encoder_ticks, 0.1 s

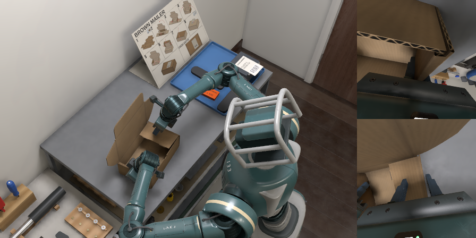R joints 85 33 -80 107 -111 93 -108, 491 -101 99, 34 0 -94, 0 -100 0, 48. L joints 78 36 -87 110 -127 82 -106, 504 117 27, 46 1 -89, 2 100 2, 9. Torso joints 297. Base. Camera -81 859 1666, 27 -53 -80, -88 -47 2
3014,2420,1140,3267,787,3103,819,48,2938,2463,1055,3301,607,2985,845,9,297,0,0,2048

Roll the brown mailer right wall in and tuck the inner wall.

2989,2424,1116,3272,733,3070,829,70,2937,2456,1047,3293,605,2992,843,5,297,0,0,2048
